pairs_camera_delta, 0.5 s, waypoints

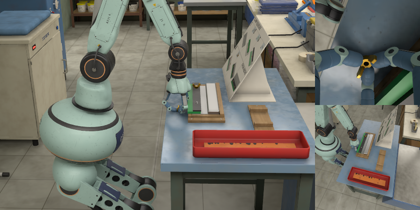R 85 27 1869, 2 92 39, 99 2 -10, 9, tips 0 -15 132, 11 7 132, -9 5 131. Base. Camera 758, -2 -92 -39

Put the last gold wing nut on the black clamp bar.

position x=+19 y=-47 z=-21 rotation rx=-0.1 ry=-0.7 rz=-0.4 grip=-9 thumb thumb_x=+0 thumb_y=+2 thumb_z=-1 index index_x=-4 index_y=-3 index_z=-2 middle middle_x=+1 middle_y=-1 middle_z=-1 | base forward=+0 left=+0 turn_left=+0.0
